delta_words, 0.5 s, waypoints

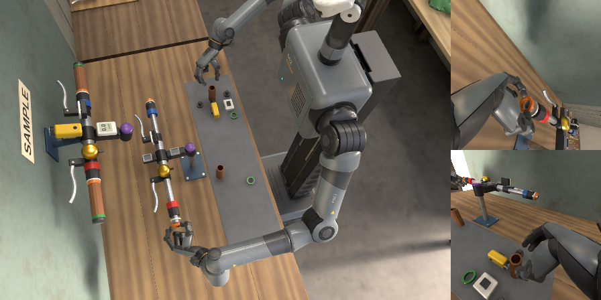R -27 1238 888, 20 87 -46, -92 0 -40, 44, tips 17 16 124, 26 77 124, 6 77 124, -13 40 67. L -129 1193 251, -28 2 96, 73 -64 22, 16, tips 17 -24 107, 26 -68 109, 6 -45 64, -13 -42 57. Base. Camera 2210, 3 91 41, 100 -3 0

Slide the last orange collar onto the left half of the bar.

R right 0 close 1t500501500i500500500m500501500r500500500 L left 3 down 1 away 13 tipaway 0 close 15t501497499i500506498m500500500r500501500 B500500500
